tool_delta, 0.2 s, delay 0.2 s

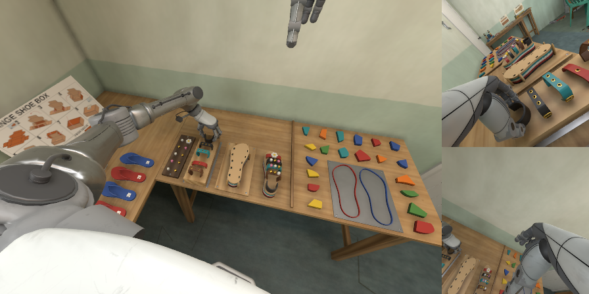R 139 139 398, 0 100 0, 41 0 91, 104, tips 9 -10 133, 25 112 135, 7 113 135, -11 113 131. L -59 711 621, 0 100 0, -97 0 24, 40, tips 14 -21 134, 26 -77 136, 7 -78 135, -11 -44 65. Base. Head 24 52. Camera 761, 0 79 62, 100 0 0

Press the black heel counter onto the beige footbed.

R500500500500500500500 L501500462500500500486t501479496i499511498m500511497r500499496
